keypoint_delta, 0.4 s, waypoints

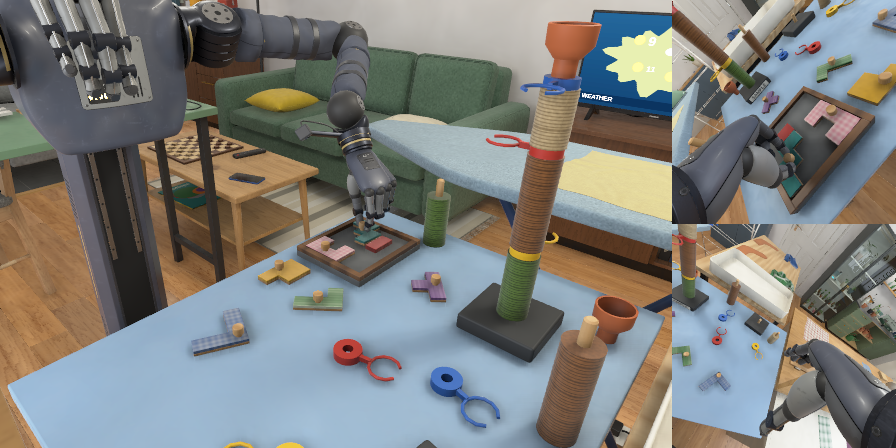R -241 92 518, 0 100 0, 63 0 -77, 96, tips 15 -12 123, 21 106 124, 4 106 125, -13 107 122, -28 104 102. L 58 423 831, 0 100 0, -49 0 87, 4, tips 15 -33 125, 16 -60 125, 7 -44 71, -10 -40 64, -21 -39 58. Base. Camera 462, 0 46 89, 100 -1 0

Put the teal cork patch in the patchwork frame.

R500500500 L500504500503501496498501503t500500500i500500500m500500500r500500500l500500500 B500500500
